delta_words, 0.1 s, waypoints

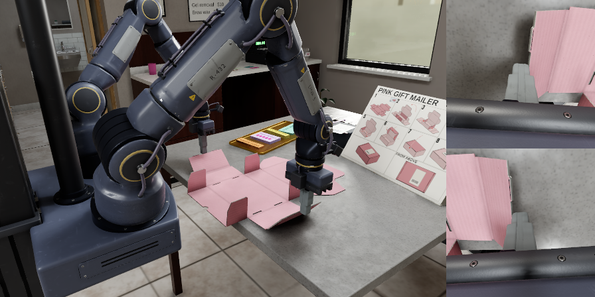R 192 471 744, -2 100 2, 58 3 -82, 0. L -92 475 1180, 2 100 -5, 54 -6 -84, 0. Base. Camera 545, -1 37 93, 100 4 0

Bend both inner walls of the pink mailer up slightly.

R left 1 up 13 away 13 tipaway 2 ccw 18 open 37 L left 30 down 27 away 33 tipnear 11 tipright 7 B500500500
